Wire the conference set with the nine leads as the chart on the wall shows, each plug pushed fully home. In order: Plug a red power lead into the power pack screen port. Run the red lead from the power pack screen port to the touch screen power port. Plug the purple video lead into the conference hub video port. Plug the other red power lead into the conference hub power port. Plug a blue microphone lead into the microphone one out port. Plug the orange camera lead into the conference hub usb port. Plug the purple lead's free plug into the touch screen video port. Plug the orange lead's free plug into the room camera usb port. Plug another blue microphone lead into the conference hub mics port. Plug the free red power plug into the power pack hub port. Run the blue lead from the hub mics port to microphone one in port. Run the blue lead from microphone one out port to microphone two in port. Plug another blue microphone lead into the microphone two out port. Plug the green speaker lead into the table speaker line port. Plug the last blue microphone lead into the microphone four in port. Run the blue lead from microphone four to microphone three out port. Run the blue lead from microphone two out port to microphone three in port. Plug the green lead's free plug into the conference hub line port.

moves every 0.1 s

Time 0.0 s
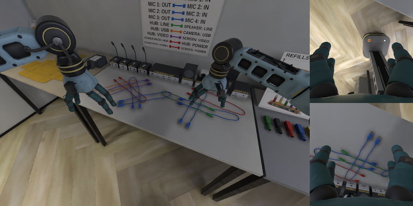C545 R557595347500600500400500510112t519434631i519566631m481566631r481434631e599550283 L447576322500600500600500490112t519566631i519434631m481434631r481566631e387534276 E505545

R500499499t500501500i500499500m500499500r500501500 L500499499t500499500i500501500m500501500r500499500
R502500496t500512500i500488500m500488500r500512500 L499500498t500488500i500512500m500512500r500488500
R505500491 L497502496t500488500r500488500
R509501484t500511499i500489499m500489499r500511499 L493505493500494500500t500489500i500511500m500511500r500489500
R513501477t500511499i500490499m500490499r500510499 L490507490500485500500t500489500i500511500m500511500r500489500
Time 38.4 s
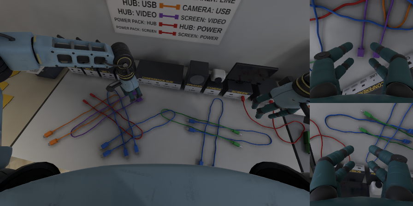C560 R594596295501600502400501501027t518478631i519522631m481522631r481478631e626548226 L473624331499600498439501579032t519524631i519476631m481476631r481524631e409540298 E500560

R487490482 L512512506
hold
hold
L499500500
hold
hold
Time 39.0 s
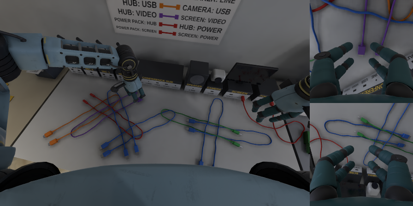C560 R592595292500600501400500500027t518478631i519522631m481522631r481478631e626549224 L475626333500600499439500580032t519524631i519476631m481476631r481524631e413541300 E500560

hold
hold
L498499498
R498499498
hold
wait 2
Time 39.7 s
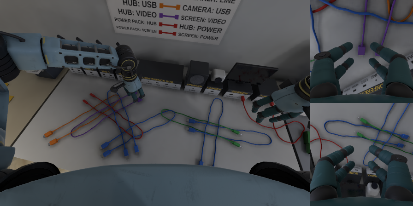C560 R592595292500600501400500500027t518478631i519522631m481522631r481478631e626549224 L475626333500600500439500580032t519524631i519476631m481476631r481524631e413541300 E500560

hold
L498511500501504500500
L498522500501508500500
L498530500501509500500
L498530499501507500500
L498523499
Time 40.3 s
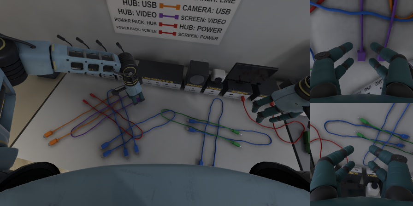C560 R592595292500600501400500500027t518478631i519522631m481522631r481478631e626549224 L475635333500600500447500585032t519524631i519476631m481476631r481524631e414545301 E500560

L499515499t500494500i500505500m500505500r500495500
hold
L499502499t500494500i500505500m500505500r500495500
Lt500494500i500505500m500505500r500495500
Lt500494500i500505500m500505500r500495500
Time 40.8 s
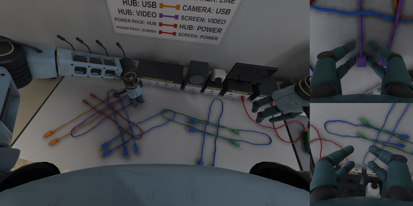C560 R592595292500600501400500500027t518478631i519522631m481522631r481478631e625549224 L474638333500600501448499585019t519517631i519482631m481482631r481518631e414547301 E500560

Lt500494500i500505500m500505500r500495500
Lt500494500i500505500m500500499r500500499
Lt500494500i500505500
Lt500494500i500505500m500500499r500500499
Lt500495500i500505500
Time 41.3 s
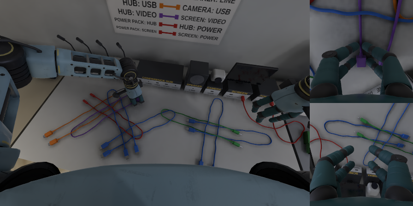C560 R592595292500600501400500500027t518478631i519522631m481522631r481478631e626549224 L474638333500600501448499585002t519508631i519489631m481482631r481518631e414547301 E500560

Lt500494499i500505500m500499500r500501500
Lt500493499i500506499
Li500507499
Lt500486492i500520489m500519493r500481493
Lt500474483i500537474m500536480r500463480
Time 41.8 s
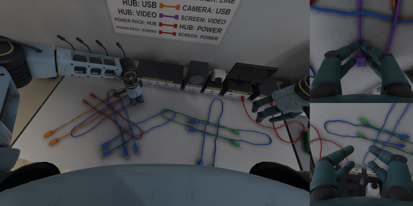C560 R592595292500600501400500500027t518478631i519522631m481522631r481478631e626549224 L474638333499600501448499585000t519506632i519490632m481483630r481516630e415547301 E500560

Lt500466473i500547458m500545466r500455466
hold
L500499499i500545459
L500496499
L500491499
